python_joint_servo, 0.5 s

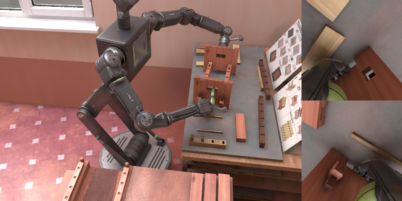R joints 48 23 -61 80 97 -56 119, 485 78 870, -7 100 4, 0 4 -100, 91, tips 15 -7 124, 21 99 125, 4 99 125, -13 99 121, -28 95 107. L joints 60 67 -85 51 147 -85 63, 449 414 875, 9 -100 1, -2 1 100, 91, tips 15 3 124, 21 -103 125, 4 -102 125, -13 -102 122, -28 -97 106. Torso joints 408. Base. Camera 750 -1223 1972, -34 68 -65, 91 41 -4
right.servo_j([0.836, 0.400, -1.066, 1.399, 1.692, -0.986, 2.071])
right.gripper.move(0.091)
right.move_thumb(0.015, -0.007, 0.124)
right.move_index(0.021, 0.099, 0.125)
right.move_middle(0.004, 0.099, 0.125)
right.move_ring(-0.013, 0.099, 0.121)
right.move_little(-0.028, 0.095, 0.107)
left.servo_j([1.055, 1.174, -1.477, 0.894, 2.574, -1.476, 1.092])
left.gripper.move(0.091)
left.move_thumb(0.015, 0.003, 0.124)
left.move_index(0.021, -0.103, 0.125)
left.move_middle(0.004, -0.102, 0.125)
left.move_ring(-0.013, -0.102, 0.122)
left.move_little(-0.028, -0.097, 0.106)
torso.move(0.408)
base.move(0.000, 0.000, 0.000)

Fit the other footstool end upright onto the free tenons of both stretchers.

right.servo_j([0.825, 0.399, -1.055, 1.389, 1.711, -0.985, 2.047])
right.gripper.move(0.076)
right.move_thumb(0.015, 0.038, 0.123)
right.move_index(0.020, 0.073, 0.127)
right.move_middle(0.004, 0.084, 0.125)
right.move_ring(-0.013, 0.091, 0.122)
right.move_little(-0.028, 0.096, 0.107)
left.servo_j([1.059, 1.191, -1.472, 0.961, 2.558, -1.430, 1.107])
left.gripper.move(0.076)
left.move_thumb(0.016, -0.040, 0.121)
left.move_index(0.020, -0.074, 0.128)
left.move_middle(0.004, -0.086, 0.126)
left.move_ring(-0.012, -0.094, 0.123)
left.move_little(-0.028, -0.098, 0.106)
